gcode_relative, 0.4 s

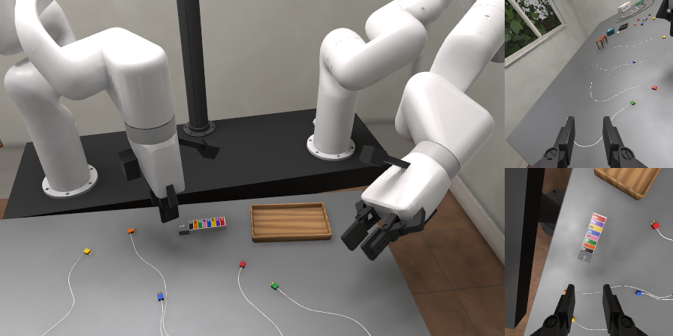R 352 -108 897, 0 0 -100, 96 29 0, 38. L 537 184 933, 43 -82 -38, -86 -24 -46, 38. Camera 931 -78 1420, -76 17 -62, 22 98 0

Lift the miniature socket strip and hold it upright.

T1 G91 G1 X-9.0 Y14.3 Z-23.3 A-0.3 B0.1 C-11.2 S37.7
T2 G91 G1 X-12.0 Y-3.3 Z-6.4 A-14.7 B7.1 C2.3 S37.8
